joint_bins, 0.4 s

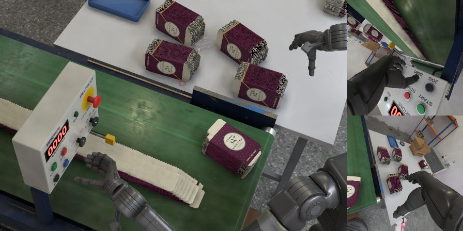R joints 128 18 -85 96 -91 95 -102, 436 6 1227, 0 0 -100, 100 0 0, 96, tips 15 -12 123, 21 106 124, 4 106 125, -13 107 122, -28 104 102. L joints -17 55 55 89 77 -50 -143, 392 751 1048, 71 70 0, -57 58 58, 47, tips 45 -32 122, 22 -99 124, 4 -90 128, -13 -85 123, -28 -82 109. Torso joints 289. Camera -478 920 2491, 53 -28 -80, -38 -92 7

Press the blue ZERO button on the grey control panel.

128 128 128 128 128 128 128 255 128 128 128 128 128 128 128 128 128 128 128 128 128 128 128 128 128 128 128 128 128 128 71 125 91 100 130 112 117 128 99 114 126 94 113 121 104 114 128
